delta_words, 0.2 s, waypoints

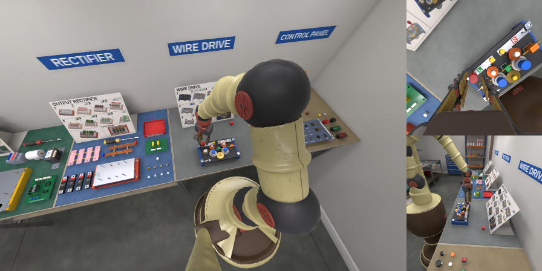R 6 761 412, 0 100 0, 89 0 -46, 34. Base. Camera 1730, 0 86 51, 100 0 0

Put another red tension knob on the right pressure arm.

R right 28 up 5 away 28 ccw 3 B500500500
